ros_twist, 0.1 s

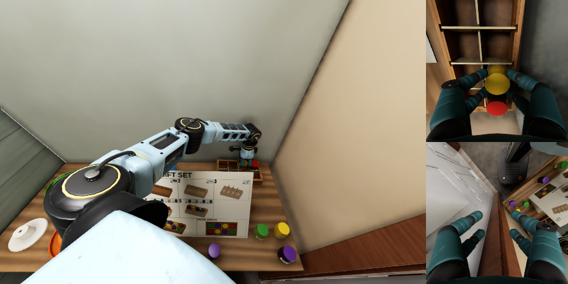R 261 -229 497, 0 0 -100, 0 100 0, 45, tips 19 -31 131, 19 30 131, -19 30 131, -19 -30 131. L 584 224 71, 1 -1 -100, 80 60 0, 29, tips 19 23 130, 19 -22 130, -19 -22 131, -19 23 131. Base. Head 40 45. Camera 114 52 705, 54 45 -71, 64 -77 0

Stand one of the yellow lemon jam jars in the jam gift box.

right_twist: {linear: {x: 0.000, y: 0.000, z: 0.000}, angular: {x: 0.00, y: 0.00, z: 0.00}}
right_gripper: {position: 0.045}
right_thumb: {thumb_x: 0.000, thumb_y: 0.000, thumb_z: 0.000}
right_index: {index_x: 0.000, index_y: 0.000, index_z: 0.000}
right_middle: {middle_x: 0.000, middle_y: 0.000, middle_z: 0.000}
right_ring: {ring_x: 0.000, ring_y: 0.000, ring_z: 0.000}
left_twist: {linear: {x: -0.005, y: -0.001, z: 0.013}, angular: {x: 0.00, y: 0.00, z: 0.00}}
left_gripper: {position: 0.032}
left_thumb: {thumb_x: 0.000, thumb_y: 0.011, thumb_z: 0.000}
left_index: {index_x: 0.000, index_y: 0.000, index_z: 0.000}
left_middle: {middle_x: 0.000, middle_y: 0.000, middle_z: 0.000}
left_ring: {ring_x: 0.000, ring_y: 0.000, ring_z: 0.000}
cmd_vel: {linear: {x: 0.000, y: 0.000}, angular: {z: 0.00}}
head: {pan: 0.00, tilt: 0.00}
